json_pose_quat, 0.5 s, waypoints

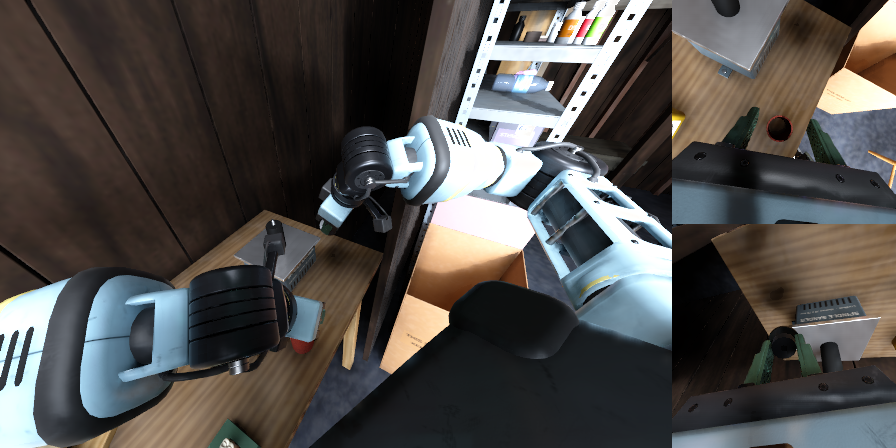R 512 -256 154, 46 1 -89, -40 89 -20, 31. L 386 -107 112, 34 -37 -86, -74 -67 0, 67. Base. Camera 181 -47 479, 64 -43 -64, -56 -83 0
{"right": {"position": [0.512, -0.256, 0.154], "rotation": [0.231, -0.224, 0.946, -0.051], "gripper": 0.031}, "left": {"position": [0.386, -0.107, 0.112], "rotation": [0.105, 0.883, -0.390, 0.240], "gripper": 0.067}, "base": [0.000, 0.000, 0.000]}

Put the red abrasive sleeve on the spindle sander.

{"right": {"position": [0.512, -0.256, 0.155], "gripper": 0.000}, "left": {"position": [0.386, -0.107, 0.081], "gripper": 0.064}}
